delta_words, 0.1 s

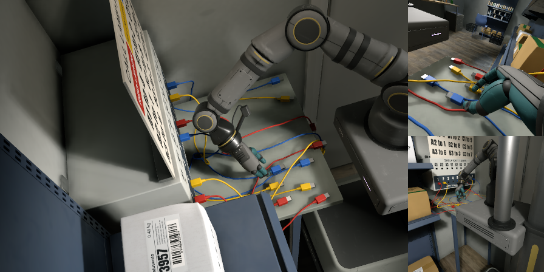R -3 998 514, 48 86 15, 30 0 -95, 14, tips 13 21 105, 13 58 105, 5 36 62. Base. Camera 1883, -14 84 53, 99 17 0

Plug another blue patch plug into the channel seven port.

R right 9 down 19 away 2 ccw 1 close 1t500502500i500498500m500500500
